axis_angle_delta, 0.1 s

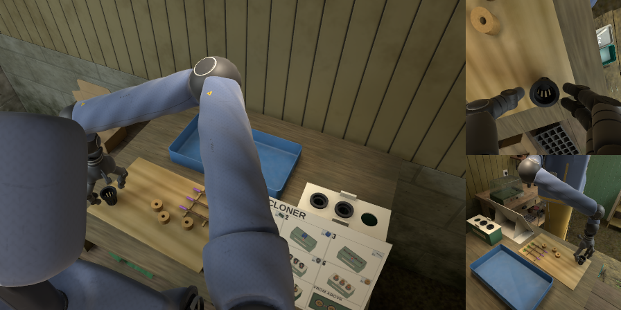R 614 349 75, 5 5 -100, -73 68 0, 70, tips 0 -47 176, 15 46 178, -15 45 178. Base. Camera -39 -230 1068, 67 13 -74, 18 -98 -1

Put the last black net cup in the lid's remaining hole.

position: 0.0 0.0 0.0; rotation: -0.72 0.67 0.16 0.1; gripper: 6.0; thumb: 0.0 0.8 0.0; index: 0.0 -0.8 0.0; middle: 0.0 -0.8 0.0
